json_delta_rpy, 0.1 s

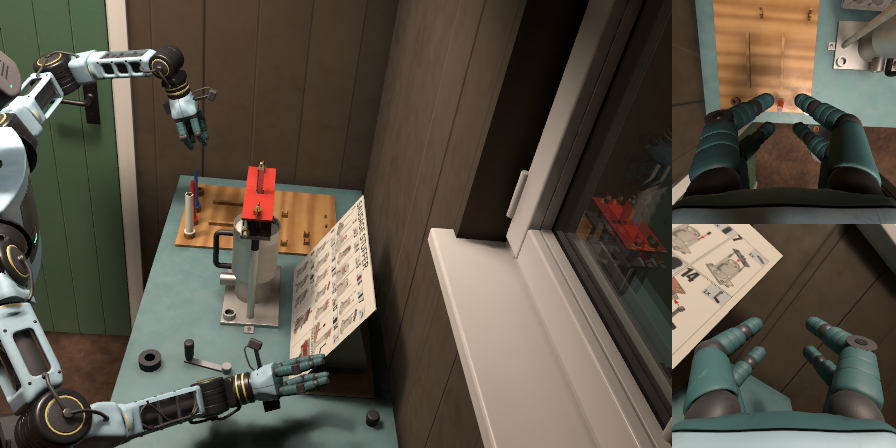R 625 -402 942, 94 -17 31, -33 -71 62, 44, tips 19 -30 131, 19 30 131, -19 30 131, -19 -30 131. L 506 321 1066, 33 -9 -94, -26 -97 0, 20, tips 19 18 131, 19 -18 131, -19 -18 131, -19 18 131. Base. Camera 263 -1161 1870, 34 75 -57, 94 -33 13

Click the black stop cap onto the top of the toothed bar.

{"right": {"position": {"x": 12.2, "y": -4.7, "z": -13.0}, "rotation": {"roll": 6.9, "pitch": 3.2, "yaw": -0.6}, "grip": 0.40}}
